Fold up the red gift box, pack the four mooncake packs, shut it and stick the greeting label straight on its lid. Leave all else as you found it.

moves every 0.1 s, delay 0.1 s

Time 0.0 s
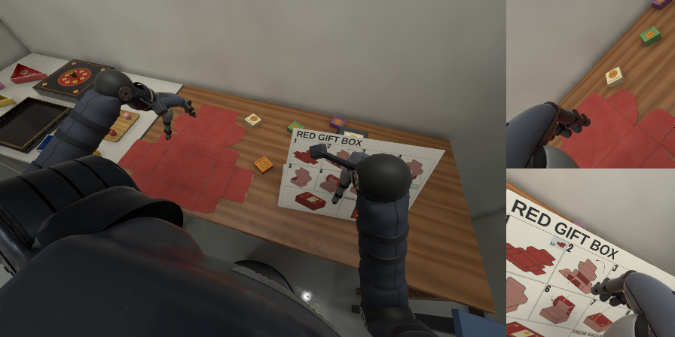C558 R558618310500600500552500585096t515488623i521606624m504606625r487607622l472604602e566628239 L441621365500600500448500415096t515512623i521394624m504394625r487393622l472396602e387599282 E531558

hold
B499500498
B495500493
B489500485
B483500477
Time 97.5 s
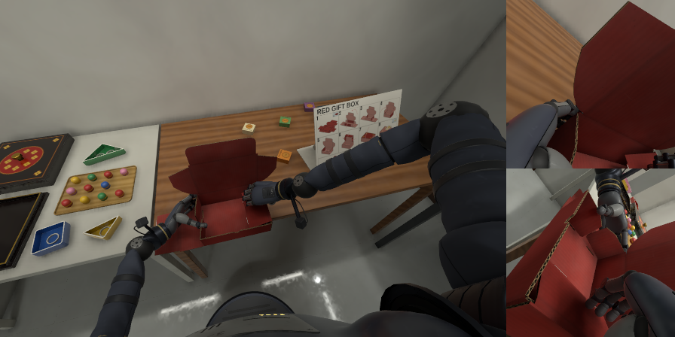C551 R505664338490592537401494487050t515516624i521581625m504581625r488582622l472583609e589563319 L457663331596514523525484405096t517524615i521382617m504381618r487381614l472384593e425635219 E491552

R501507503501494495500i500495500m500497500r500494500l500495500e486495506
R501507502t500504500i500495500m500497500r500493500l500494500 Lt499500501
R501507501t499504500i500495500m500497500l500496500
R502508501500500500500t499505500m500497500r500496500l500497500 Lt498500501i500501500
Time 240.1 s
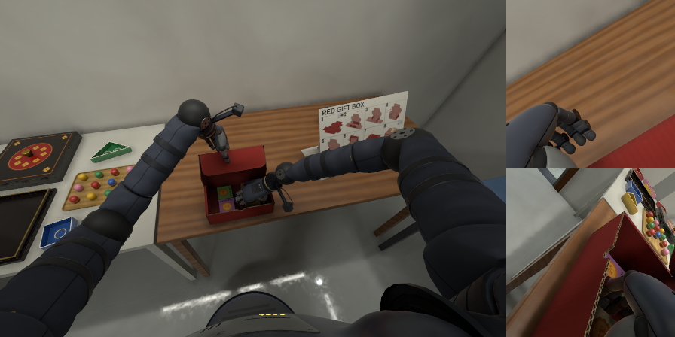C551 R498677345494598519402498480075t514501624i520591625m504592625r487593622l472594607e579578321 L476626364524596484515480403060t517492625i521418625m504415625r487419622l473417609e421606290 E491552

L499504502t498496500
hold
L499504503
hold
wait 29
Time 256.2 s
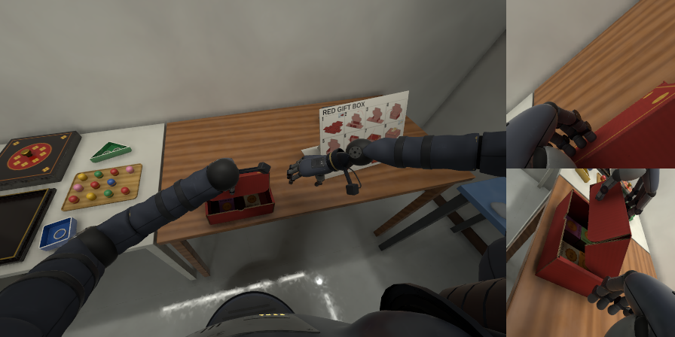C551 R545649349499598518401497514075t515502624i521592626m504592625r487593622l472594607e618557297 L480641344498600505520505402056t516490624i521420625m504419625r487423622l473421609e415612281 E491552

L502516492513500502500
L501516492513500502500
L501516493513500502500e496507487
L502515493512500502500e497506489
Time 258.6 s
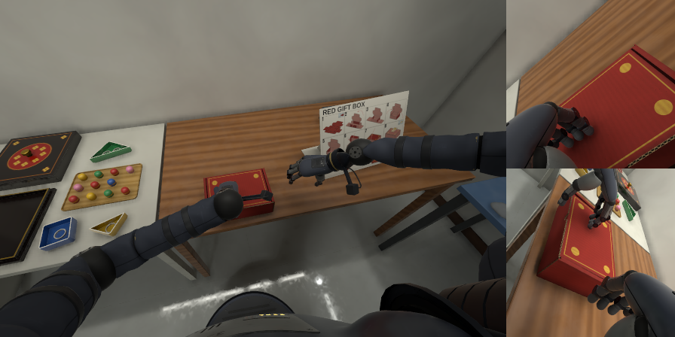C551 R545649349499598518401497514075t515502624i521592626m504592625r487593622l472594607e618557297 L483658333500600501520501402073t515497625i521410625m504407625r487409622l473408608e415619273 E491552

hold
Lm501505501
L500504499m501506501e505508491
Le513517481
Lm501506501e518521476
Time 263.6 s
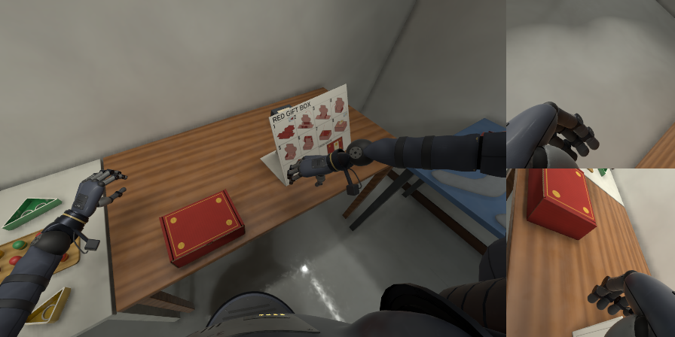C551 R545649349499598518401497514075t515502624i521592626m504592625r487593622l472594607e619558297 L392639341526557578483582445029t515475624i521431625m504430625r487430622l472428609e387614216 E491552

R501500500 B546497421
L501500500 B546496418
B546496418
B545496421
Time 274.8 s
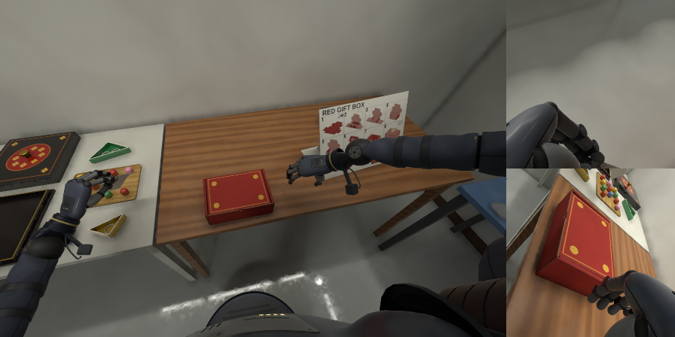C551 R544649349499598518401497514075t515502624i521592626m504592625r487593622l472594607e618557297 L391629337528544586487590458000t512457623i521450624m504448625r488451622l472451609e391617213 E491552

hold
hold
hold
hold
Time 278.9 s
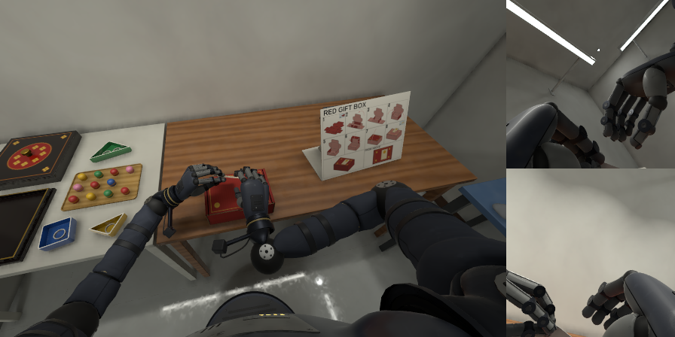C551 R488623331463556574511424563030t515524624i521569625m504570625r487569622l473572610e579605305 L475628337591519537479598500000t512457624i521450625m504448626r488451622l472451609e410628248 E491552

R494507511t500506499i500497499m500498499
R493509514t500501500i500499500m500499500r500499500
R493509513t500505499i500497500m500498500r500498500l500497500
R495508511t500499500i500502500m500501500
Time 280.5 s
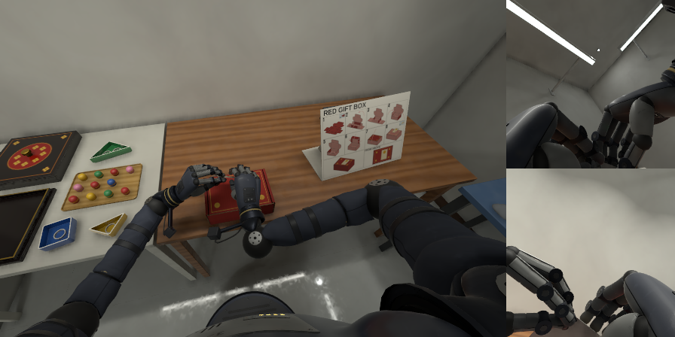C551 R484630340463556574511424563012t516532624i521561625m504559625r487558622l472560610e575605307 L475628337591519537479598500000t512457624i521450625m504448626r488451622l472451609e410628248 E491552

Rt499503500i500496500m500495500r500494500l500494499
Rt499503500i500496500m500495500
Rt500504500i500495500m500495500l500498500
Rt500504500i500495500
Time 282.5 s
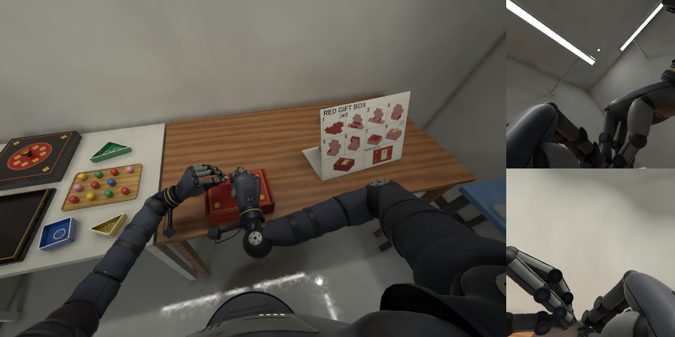C551 R484630340463556574511423563000t515540624i521551626m504550625r487546622l472549609e575605307 L475628337591519537479598500000t513457624i522451625m504448626r488451621l472451609e410628248 E491552

hold
hold
R500500500
Lt502496499i500502499m500502499
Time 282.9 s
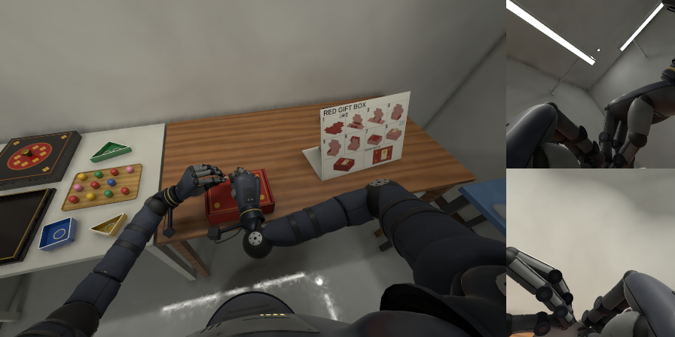C551 R484630340463556574511424563000t515541624i521551626m504550625r487546622l472549609e575605307 L475628337591519537479598500000t513457623i521451625m504448626r488451621l472451609e410628248 E491552

Lt500501500i500501500m500501500
L500499499t500502500i500499500m500498500r500498500l500498500
Lt500503500i500497500m500497500r500497500l500497500
Lt500504500i500493501m500495500r500495500l500495500
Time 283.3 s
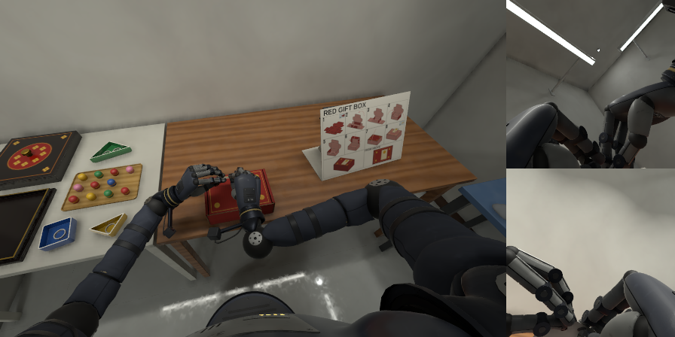C551 R484630340463556574511424563000t515541624i521551626m504550625r487546622l472549609e575605307 L475627337591519537479598500000t512459624i521450625m504447626r488450621l473450609e410628247 E491552

Lt501509501i500490501m500492500r500490500l500487501
Lt502511501i500491500m500492500l500490500
Lt503512501r500492501l500495499
Lt503511501i500497500l500496499
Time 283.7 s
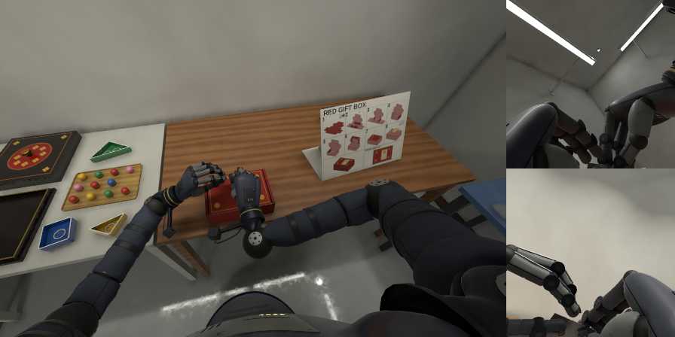C551 R484630340463556574511424563000t515541624i521551626m504550625r487546622l472549609e575605307 L475627337591519537479598500011t514466624i521440625m504439626r488441621l473439610e409628247 E491552

hold
Lt500506500
L501500500t499503500
hold
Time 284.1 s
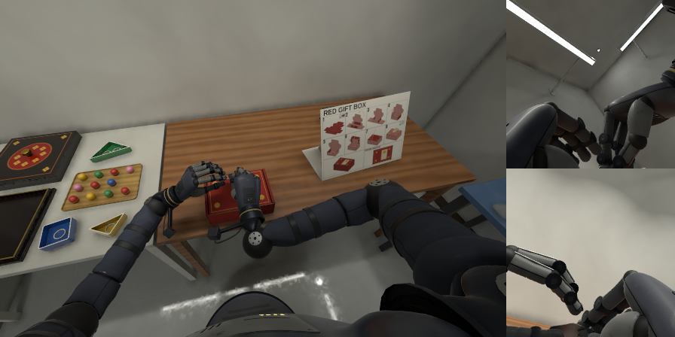C551 R483630340463556574511423563000t515540624i521551626m504550625r487546622l472549609e575605307 L475627337591519537479598500021t517474624i521438626m504437626r488438622l473436609e410628247 E491552

Lt498500500
L495497498t498502500i500497500m500498500r500497500l500498500
L486493496t498500500
L476490495500500501500t500506500i500489500m500490500r500490500l500490500
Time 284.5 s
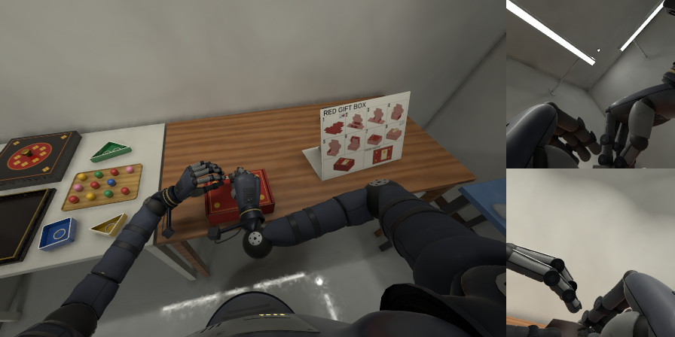C551 R483630340463556574511423563000t515541624i521551626m504550625r487546622l472549609e575605307 L474627337591519537479598500022t515474624i521438626m504437626r488437622l473435609e409628247 E491552

L468488494499500502500t500514500i500483500m500486500r500484500l499483500
R502502500503501497500 L471491497497500506500t500515500i500482500m500481500l499481500
R507505502507502492500 L482498501495500512500r500488500l500488500
R511507503510503489500 L492503504493499516500r500493500l501495500
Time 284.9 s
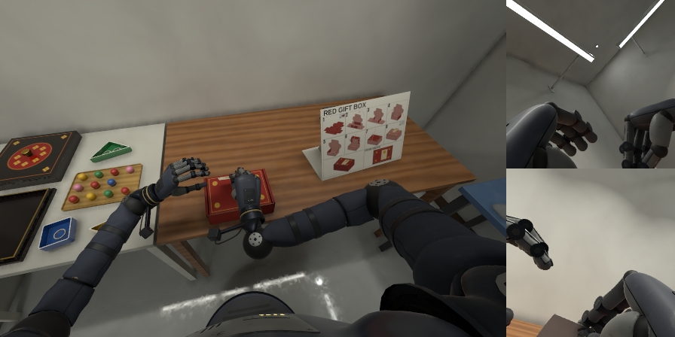C551 R485630340465555576509421561000t515541624i521551626m504550625r487546622l472549609e575605307 L462623335589527537472596497053t515488624i521419626m504420626r488421622l472416609e400624244 E491552

R513508504510503488500 L495505504493499518500l501499500
R513508503510503488500 L494505504493499518500
R512508503511502488500 L493505504493499517500
R509506503508502490500e500498502 L494505505493499517500
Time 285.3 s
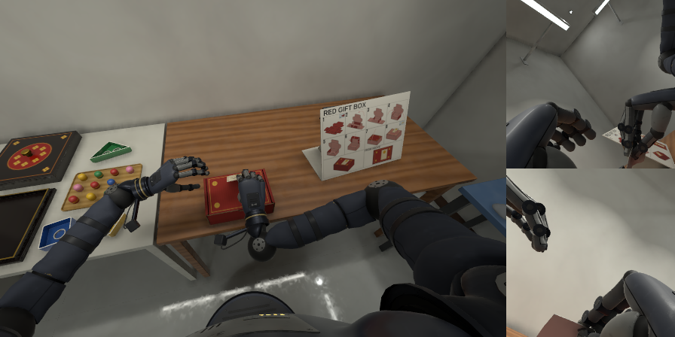C551 R489633342476549584498413550000t515541624i521551626m504550625r487546622l472549609e576605306 L459626336580550534451586488060t515491624i521416626m504415626r488415622l473413609e389615245 E491552

R505503502504501495500e499497502 L495505505492498518500
R501500500 L495506505492498518500
L494505505493499517500
L495506505493499517500
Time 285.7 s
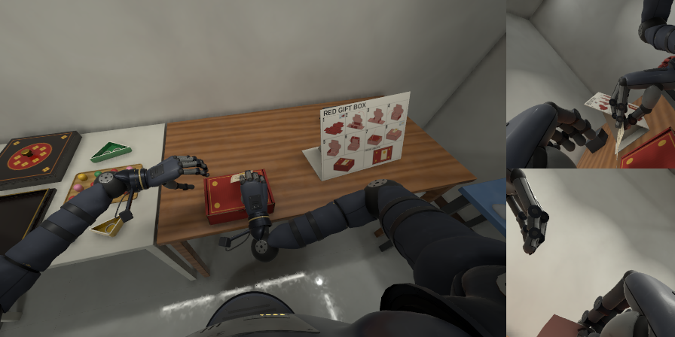C551 R492635343482544588491410543000t515541624i521551626m504550625r487546622l472549609e576605307 L456630338560575528429566477060t515491624i521416626m504415626r488415622l473413609e381605249 E491552

L495507505493499518500e492480516
L496509505493499518500
L497513505493499517500
L498517505493499517500
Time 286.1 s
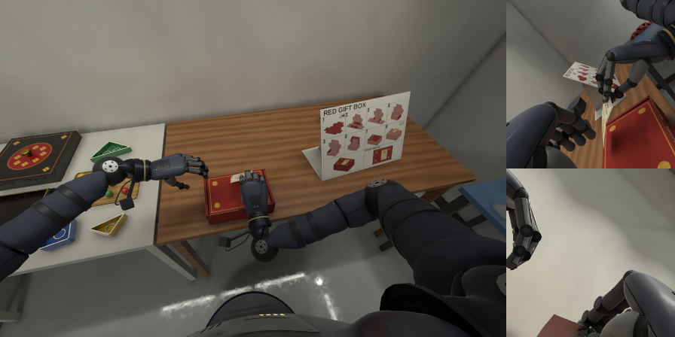C551 R492635343482544588491410543000t515541624i521551626m504550625r487546622l472549609e576605307 L453634340538590520415543470060t515491624i521416626m504415626r488415622l473413609e377596256 E491552

R500500500 L499519505492499518500
L498518506492499518500
L498518506493499517500
L499519505493499517500
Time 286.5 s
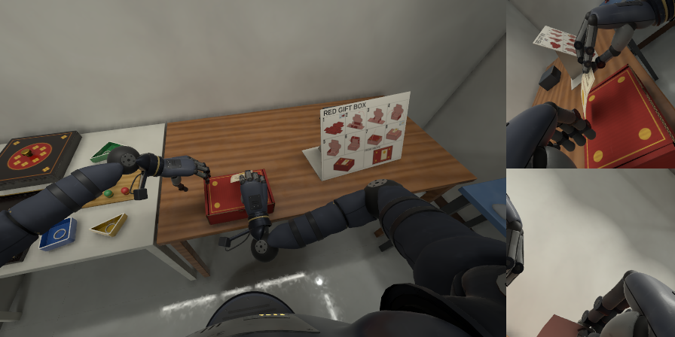C551 R492635343482544588491410543000t515541624i521551626m504550625r487546622l472549609e576605307 L451642342516598510408519465060t515491624i521416626m504415626r488415622l473413609e379591265 E491552

L499519505493499518500
Rt501512496i499491496m500496498 L499514505495499514500
L500507502498499507500
hold
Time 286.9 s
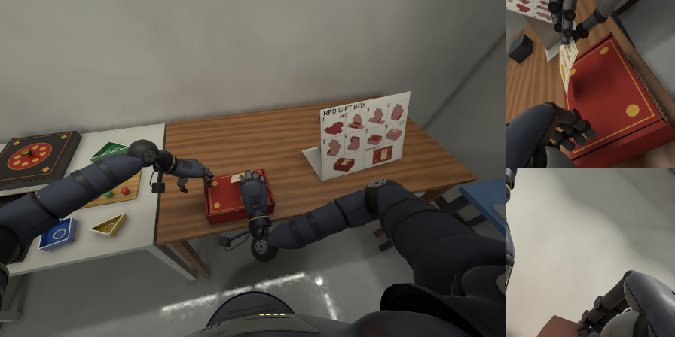C551 R492635343482544588491410543000t515541624i522550626m504550625r487546622l472549609e576605306 L450650344491600500407492463060t515491624i521416626m504415626r488415622l473413609e384589274 E491552

L500499499
hold
hold
hold
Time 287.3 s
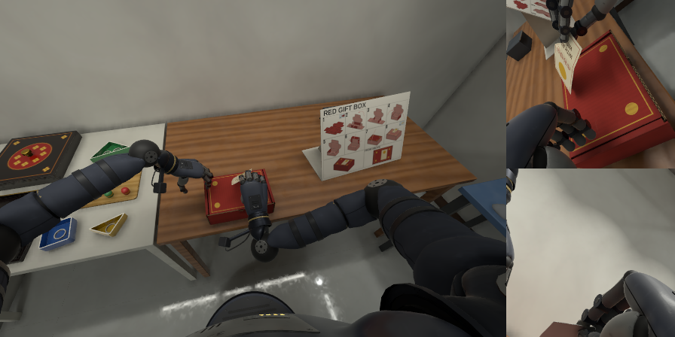C551 R492635343482544588491410543000t515542624i522550625m504549625r487546622l472549609e576605307 L450650344490600500408491463060t515491624i521416626m504415626r488415622l473413609e384589275 E491552

R501500501 L501500500
hold
hold
L501500500
hold
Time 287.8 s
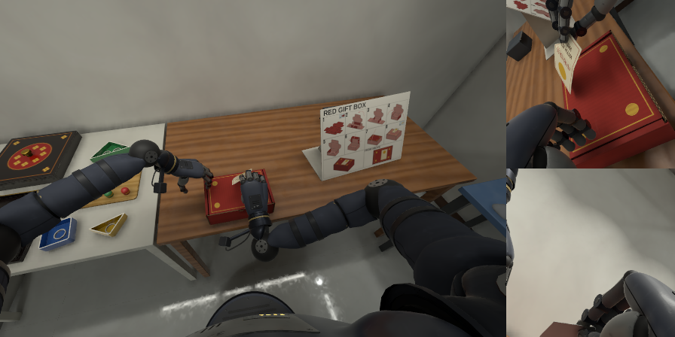C551 R492635343482544588491410543000t515542624i522550625m504549625r487546622l472549609e576605307 L450650344491600501408491463060t515491624i521416626m504415626r488415622l473413609e384589275 E491552

R500501500500501501500
R500504500499503506500
R500507500499504511500e495516488
R500509501499505514500e496521482
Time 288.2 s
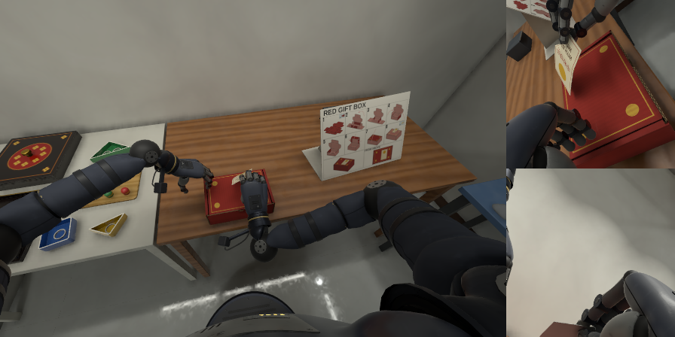C551 R492635343482543588495410543000t515542624i522550625m504549625r487546622l472549609e575606306 L450650344491600500408491463060t515491624i521416626m504415626r488415622l473413609e384589275 E491552

R501510501499506514500e495523479
R501510501499506514500e494522479
R500509501499505513500e494520480
R500505501499503508500e496512487
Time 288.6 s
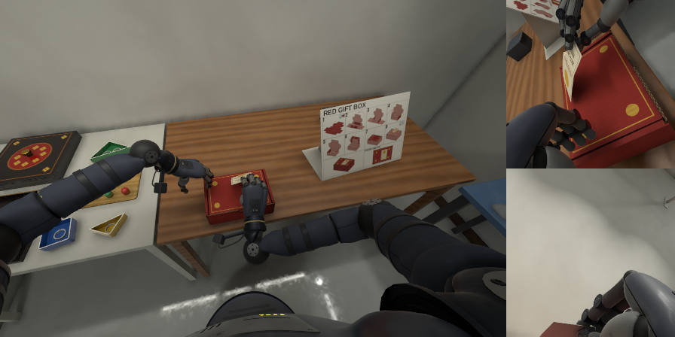C551 R492639344480541589518412544000t515542624i522550625m504549625r487546622l472549609e573615298 L450650344491600501408491463060t515491624i521416626m504415626r488415622l473413609e384589275 E491552

hold
R501500500500501501500
hold
hold
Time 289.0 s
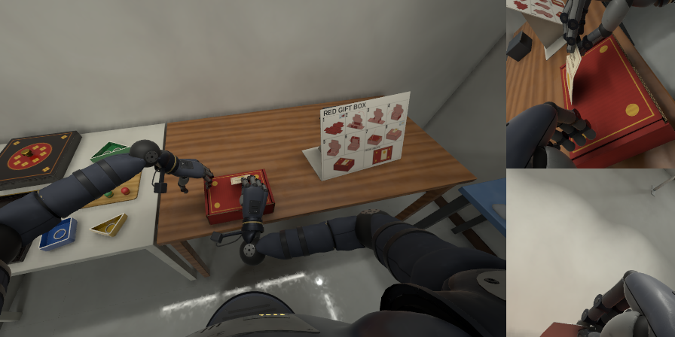C551 R493641344480540589526414544000t515542624i522550625m504549625r487546622l472549609e572619294 L450650344491600501407491463060t515491624i521416626m504415626r488415622l473413609e385589275 E491552

R500499500
hold
R500499500
R499499500
hold
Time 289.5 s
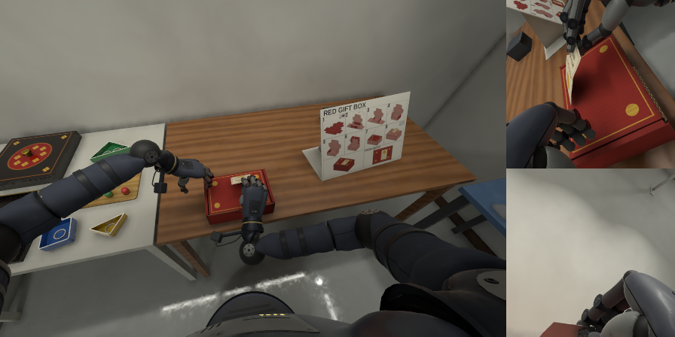C551 R493641344480540589526414544000t515542624i522550625m504549625r487546622l472549609e572619294 L450650344491600500408491463060t515491624i521416626m504415626r488415622l473413609e385589275 E491552

hold
hold
R501503500500500501500
R502506501500501503500
R502508499i498490496
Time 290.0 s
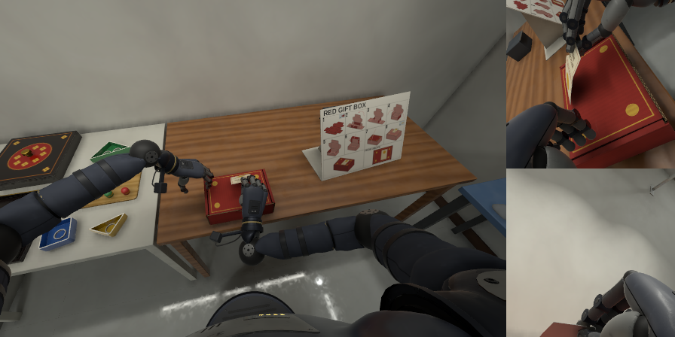C551 R492641344480540589526414544000t515542624i522550625m504549625r487546622l472549609e572619294 L450650344491600500408491463060t515491624i521416626m504415626r488415622l473413609e385589275 E491552

R501510496499500501500 L502500500
R501511494 L515500503
R501511493499500500500 L530500507
R502511494 L537500509
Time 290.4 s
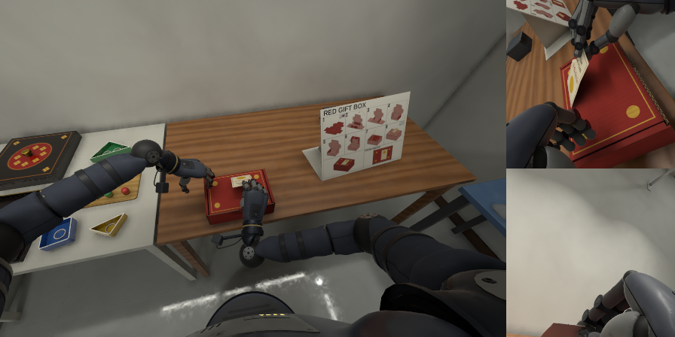C551 R493645343480540589528415545000t515542624i521550625m504549625r487546622l472549609e571620292 L453650345491600501407491463060t515491624i521416626m504415626r488415622l473413609e386590276 E491552

R502511495499500499500 L537501510
R501510495498500499500 L536501509
R500510495 L536501508
R500506497499500500500e498501500 L534506508
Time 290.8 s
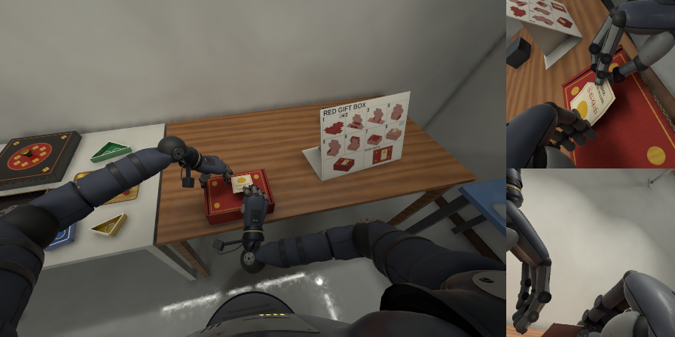C551 R493650340480542588528416546000t515542624i521550625m504549625r487546622l472549609e571622290 L468651349490600500408491463060t515491624i521416626m504415626r488415622l473413609e396592285 E491552

L530510507500501500500
R500500500 L518508504
hold
hold
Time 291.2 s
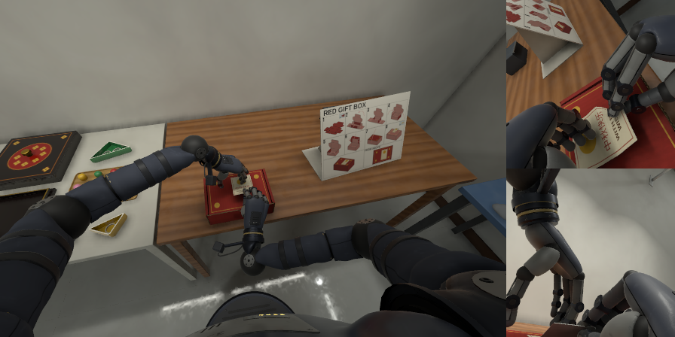C551 R493651340480543588528416547000t515542624i521550625m504549625r487546622l472549609e570622289 L480653351490600500407491464060t515491624i521416626m504415626r488415622l473413609e406595290 E491552

hold
hold
R501500500
hold
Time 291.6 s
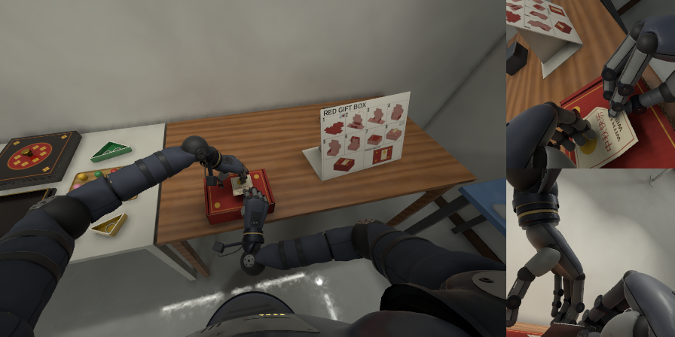C551 R494651340480543588528416547000t515542624i521550625m504549625r487546622l472549609e571622290 L480653352490600500407491464060t515491624i521416626m504415626r488415622l473413609e406595290 E491552

R501501500
hold
L500500500
hold
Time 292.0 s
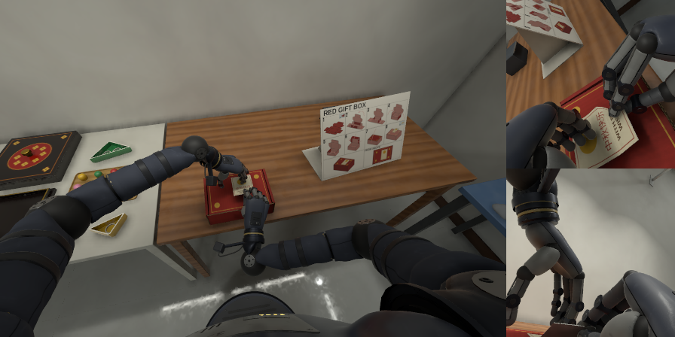C551 R494652340480543588528416547000t515542624i521550625m504549625r487546622l472549609e571622290 L480653352490600500407491464060t515491624i521416626m504415626r488415622l473413609e406595290 E491552

hold
R501500499 L501502500
R501500498 L501505500
L500507500500499500500
L500507500
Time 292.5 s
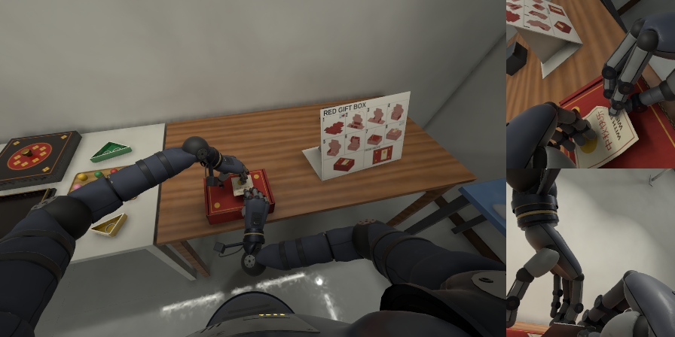C551 R494652339480543588528416547000t515542624i521550625m504549625r487546622l472549609e571622289 L481654352490600500407491464060t515491624i521416626m504415626r488415622l473413609e406595290 E491552

L500507499
L501507499i500499500
L500507499
Rt501508497i499492497m501498499
